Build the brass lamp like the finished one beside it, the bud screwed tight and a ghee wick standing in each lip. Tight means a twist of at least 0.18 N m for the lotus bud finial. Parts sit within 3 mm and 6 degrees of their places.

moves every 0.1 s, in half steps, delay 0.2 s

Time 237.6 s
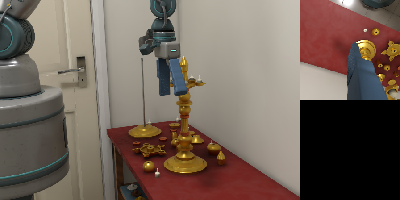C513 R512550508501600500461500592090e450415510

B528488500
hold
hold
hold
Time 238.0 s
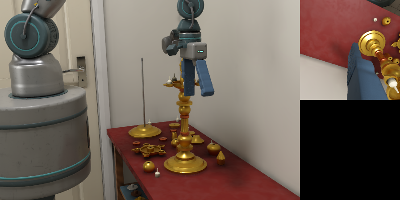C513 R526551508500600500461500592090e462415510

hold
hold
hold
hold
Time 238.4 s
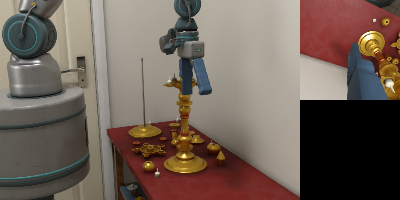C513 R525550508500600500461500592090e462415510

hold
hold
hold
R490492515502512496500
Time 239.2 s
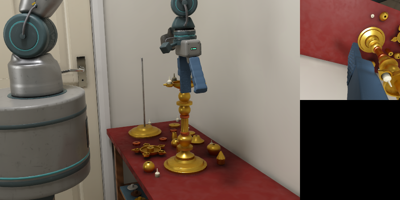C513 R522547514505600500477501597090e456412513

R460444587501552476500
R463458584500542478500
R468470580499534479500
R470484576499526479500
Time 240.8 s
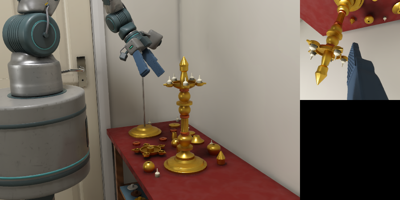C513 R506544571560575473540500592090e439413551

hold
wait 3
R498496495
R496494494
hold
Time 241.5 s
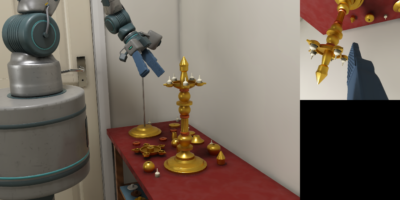C513 R506544571560575473541500591090e439413551

hold
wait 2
R499504497
R499516497e502518501
R499530497e501534498
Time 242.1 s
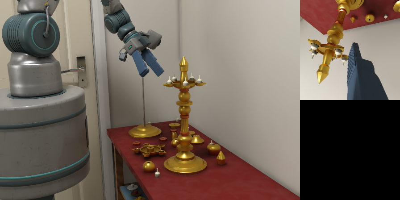C513 R506543570560575473541500591090e439413550

R499542497e501546498
R499548497e505550504
R499554497e507552508
R499552497e506550505
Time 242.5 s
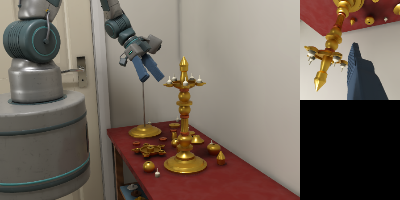C513 R506551570560575473541500591090e439421551

R499546497e504548502
R499542497e501546498
R499544497e502546501
R499540497e501544498
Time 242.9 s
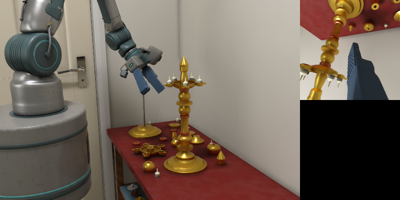C513 R506561570560575473541500591090e440431552

R499542497e502544501
R499540497e500544500
R498542499e500544500
R498542499e500546500
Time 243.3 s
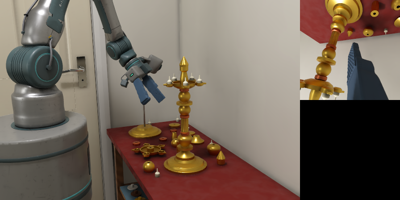C513 R506570570560575473541500591090e440440552

R499544497e500546500
R499538497e498544495
R499526497e494534490
hold
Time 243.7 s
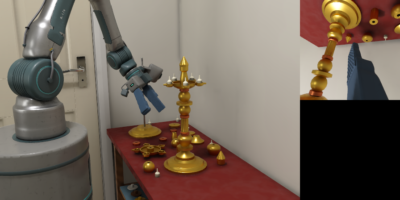C513 R506580570560575473541500591090e440449551

hold
hold
hold
hold
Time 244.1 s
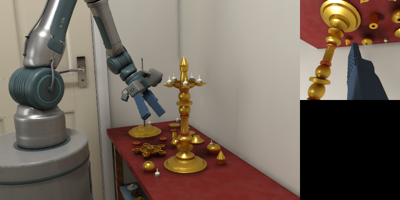C513 R506582570560575473541500591090e439451550

hold
R509504513504498506483
R523512531508496515500
R542522556512492526500
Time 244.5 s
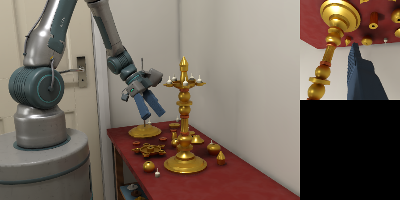C513 R506582571559576474540500592090e439451550

R555530575515488534500
R561536585516480536500
R561540585515474534500
R557540579513470528500
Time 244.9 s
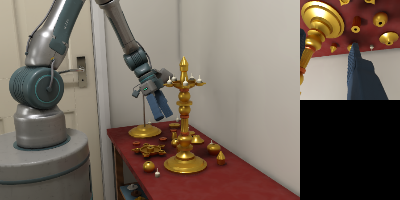C513 R516588585543589485533500594073e449456553

R555540575512466526500
R552544572508462524500
R550546571508458524500
R546552569507452523500
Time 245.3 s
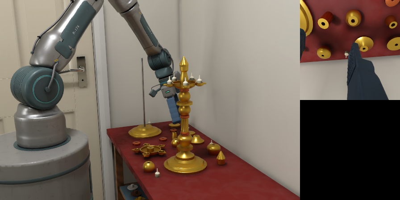C513 R528597601527596498511499599073e462467558

R545552567507448526500
R536554555507446528500
R525550541507448528500
R511540523506458521500
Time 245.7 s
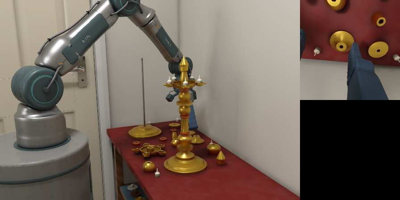C513 R538608615508599508477494597073e476483564

R504526511505472513500
R499512502502486505500
hold
hold
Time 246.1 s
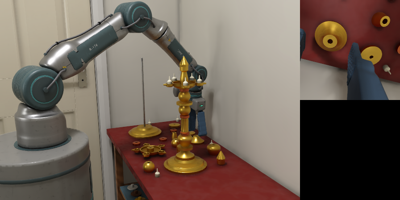C513 R539614618495599510457489590073e482493566

hold
R499518497
R500540496
R498550495
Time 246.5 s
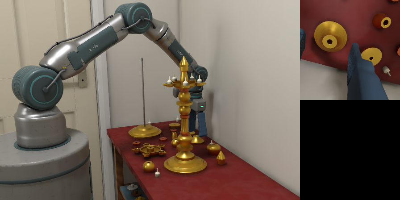C513 R539615618495599510457489590073e482493566

R500540496502502501482
R499520497
R500506496
hold
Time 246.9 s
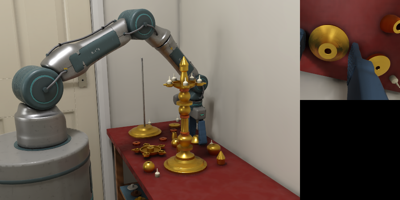C513 R539624618495599511458488590072e485499567

R496502503502498501500
hold
hold
hold
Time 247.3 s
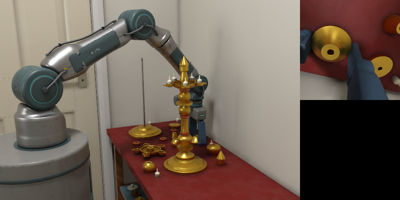C513 R540624617496599509458490590064e485498567

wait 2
R495484502504498502500
R492462503504496502500
R485424508502488501500
R474394512502478501500
R465378521501470503500
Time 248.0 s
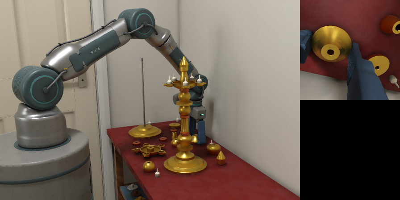C513 R539622618495599511457488589064e484497567

R460376523501468503500
R459376525501466503500
R459376525501464503500
R458376526499462502500
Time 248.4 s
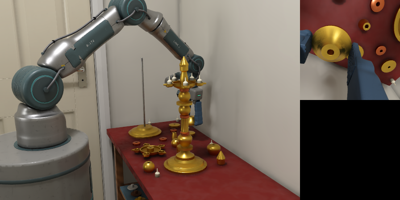C513 R532597622491599511439486578064e474481564

R458376526499462502500
R457378528499460502500
R457378528500460500500
R452382530500458500500
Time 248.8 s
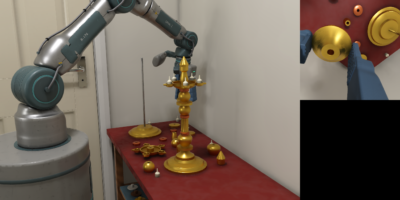C513 R523573628488599508421485560064e466473563

R448382530500458500500
R441388534499456497500
R438394536499454497500
R427404540499454497500
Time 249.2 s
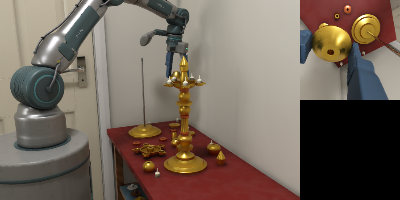C513 R514551634486599505407485534064e458467564

R418416545501454498500
R405434549502456496500
R398452550502458496500
R398476546501464498500
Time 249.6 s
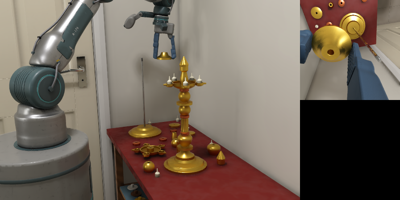C513 R499533643487599500401487503064e450465567

R407494541501470498500
R432508529500478500500
R459510516502484501500
R483506503
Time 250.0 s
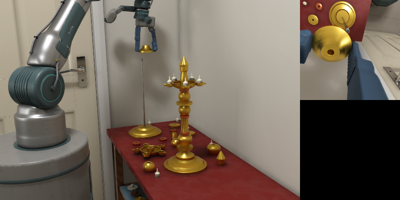C513 R479530653489599497403489478064e441464571

hold
hold
hold
R503496484
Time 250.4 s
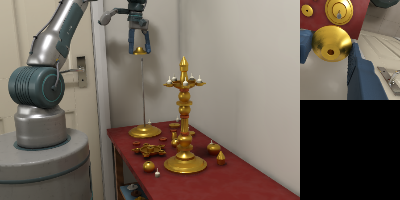C513 R475531654488599497404488474064e440464571

R506498470
R510498452501500498500
R512498448
R510502456
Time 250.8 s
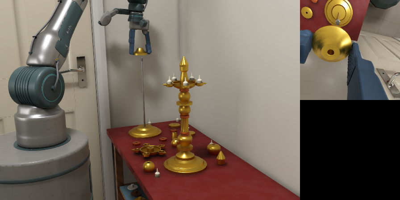C513 R476532651488599497404488474064e440462569

R507504472
R501502485
R499498493
hold
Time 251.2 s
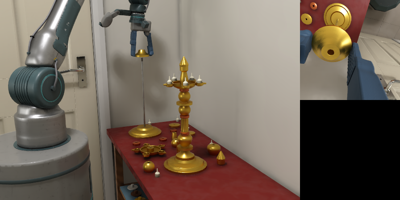C513 R478534643489599497404488474064e439458563

hold
R499496497
R499500497
R499504497
R499506497
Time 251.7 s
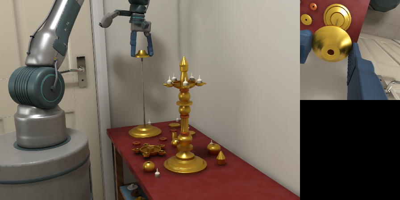C513 R478534643489599497404488474064e439458563

R499506497
R499506497
R499504497
hold
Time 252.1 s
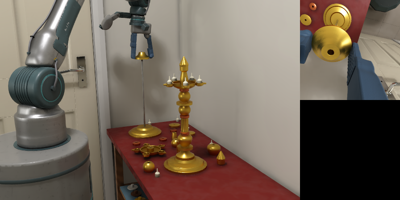C513 R478537643489599497404488474064e440458564

hold
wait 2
R499512497
R499532497
R499540497509502500500
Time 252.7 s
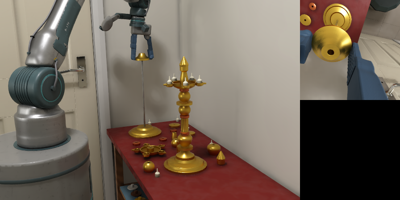C513 R478538643489599498404489474064e440458564

R498538499518502504500
R499524497526504506500
R499520497528504507500
R499518497528504507500
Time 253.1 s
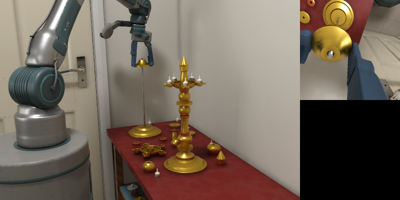C513 R478546644486599508404489474064e440457561

R500516500528504507500
R500512500530504508500
R498512499530504506500
R499514497529504505500
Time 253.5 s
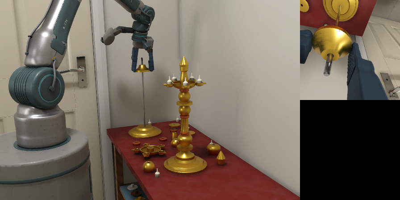C513 R478551644481594527404488474063e440454555

R499516497528504507500
R501520498528504507500
R501524498524504505500
R499538497511502501500
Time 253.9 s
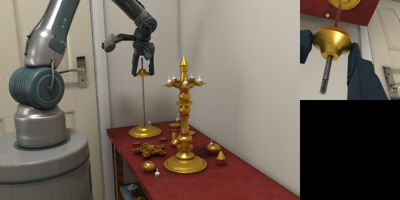C513 R478555644477586546404489474063e442452551

R499556497498500499500
R499582497
R499602497
R500618496
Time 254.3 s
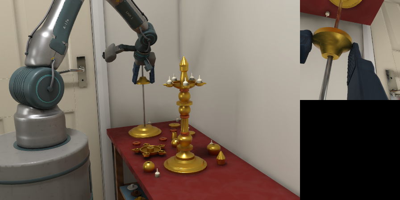C513 R478565645477584549404489474063e444454553

R500620496
R500618496
R500616496
R500608496
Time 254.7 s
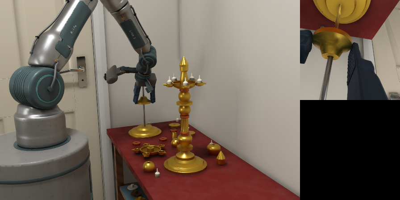C513 R478589645477584549404489474063e452463562

R500592496
R500562496
R497538496498500499510
R497514496498500499509
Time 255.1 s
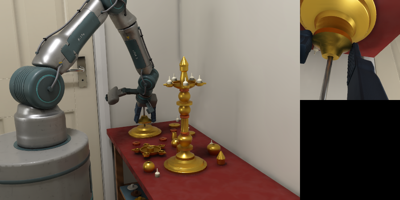C513 R478612645476584549404489474064e461478573

hold
hold
hold
hold
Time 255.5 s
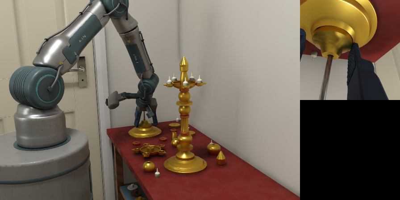C513 R478613644477584548404489474073e462479574

hold
R499486484
R502470468
R508452451
R515448443
R525460452498496499500
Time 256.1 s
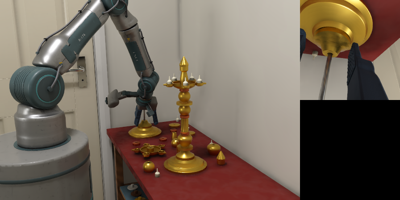C513 R479609639477584549404489474073e461474570

R541476471495494497490
R571494490488490497500
R599504497480488495500
R621514499473490491500
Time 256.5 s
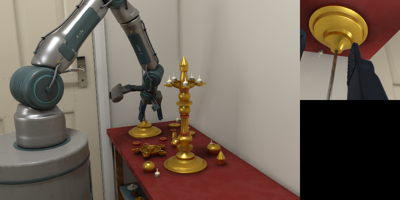C513 R488603633476586545405489470072e464472564

R625518499469492487500
R620522500467494486500
R612526503465496485500
R595536502463500484500
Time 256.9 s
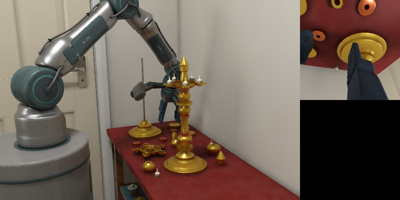C513 R512607633479595524407488466063e473484569

R575540501465502485500
R544540501473502487500
R522532500481500489500
R505518498
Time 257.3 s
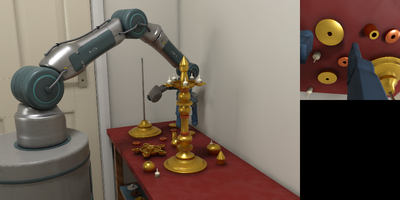C513 R529615634488599501405489470063e478501577

hold
R496498498500500500500
hold
hold
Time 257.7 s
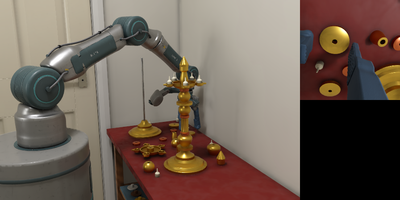C513 R530618634491600497405490470063e478504578

R498510499
R496524500
R496532498
R498524499500500500483
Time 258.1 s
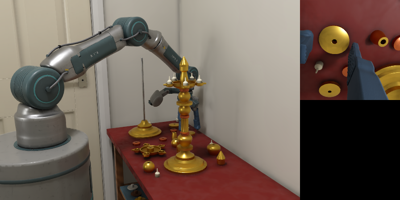C513 R529620634491600497405490470063e479506579

R501512498
hold
hold
R497502496
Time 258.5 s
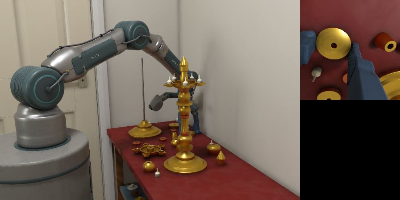C513 R530623634491600497405491470055e479508580

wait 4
R496482498
R495460497
R488422503502498501500
R478394505504496502500
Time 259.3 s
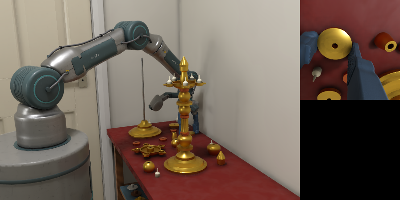C513 R530622634490599497405490470055e479506579

R467378508504494502500
R461376508504494502500
R459376507501494503500
R460374505501496503500
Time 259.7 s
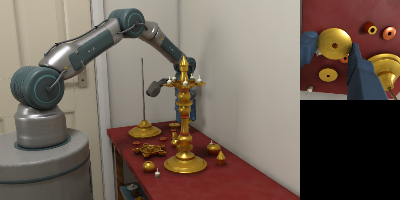C513 R525602636490599499406490467055e472491576

R463374502501498503500
R464374500
R462374500499502502500
R458376500
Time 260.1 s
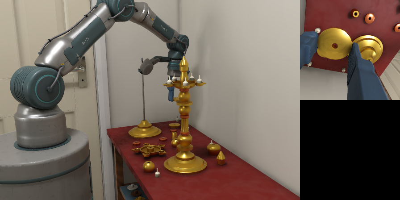C513 R517578637488599499407489465055e464478571

R453378501498504499500
R447380503498504499500
R438386508496504498500
R429394512496504498500
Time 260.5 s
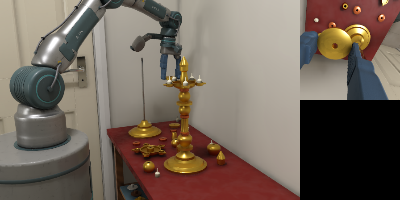C513 R508553637488599499406489467055e455468566

R421410517498504499500
R415426519499504497500
R412454522499504497500
R416482522501504498500
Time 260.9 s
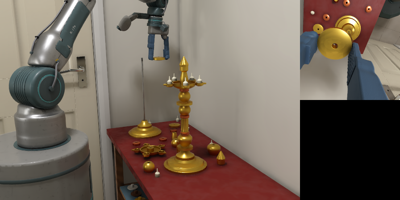C513 R494534640489599497405489470055e445461564

R444510515500504500500
R472520507502504501500
R493516501
hold
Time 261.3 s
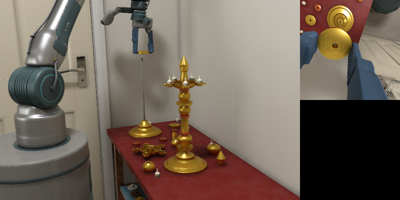C513 R480532644491600497404491473055e440459564

hold
hold
hold
R500500496
R500504496
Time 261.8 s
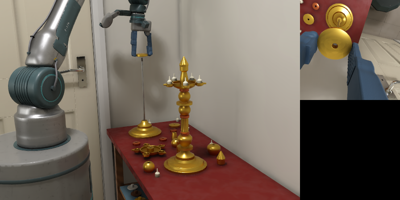C513 R479534645490600498404490473055e440459564

R499506497
R499506497
R497506496
R497508496
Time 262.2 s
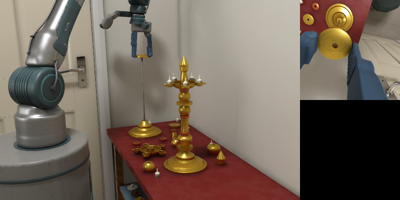C513 R479535645490599498404490473055e440459564

R499504497
hold
hold
hold
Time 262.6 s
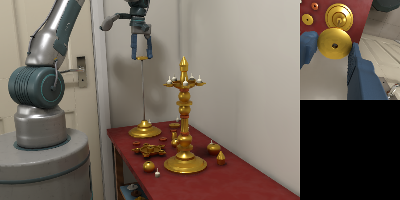C513 R479537644490600498404490473055e440459564

R499504497507502499500
R498512499515502501500
R498510499532502502500
R499502502547504503500
